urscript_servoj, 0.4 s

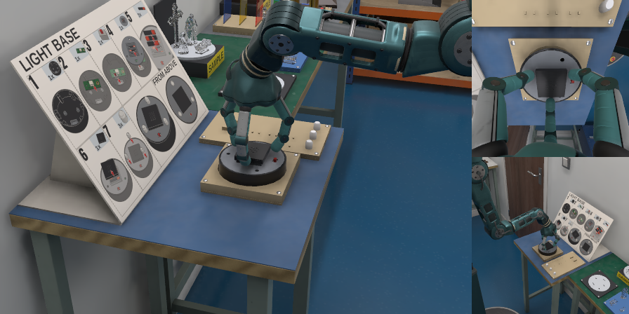R joints 13 5 92 -23 -65 -141, 447 -125 883, 0 1 -100, -67 74 1, 64, tips 0 -39 153, 37 21 153, -34 20 152. Torso joints 821. Base. Camera 485 824 1424, -1 -86 -51, -100 1 0
servoj([0.2290, 0.0894, 1.5972, -0.4095, -1.1259, -2.4605])
rq_move(144)
set_thumb([0.000, -0.039, 0.153])
set_index([0.037, 0.021, 0.153])
set_middle([-0.034, 0.020, 0.152])
set_torso([0.821])
set_base([0.000, 0.000, 0.0000])

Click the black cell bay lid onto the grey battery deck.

servoj([0.2290, 0.0890, 1.6088, -0.4073, -1.1359, -2.4653])
rq_move(141)
set_thumb([0.000, -0.041, 0.153])
set_index([0.036, 0.021, 0.153])
set_middle([-0.036, 0.021, 0.152])
set_base([0.000, 0.000, -0.0001])
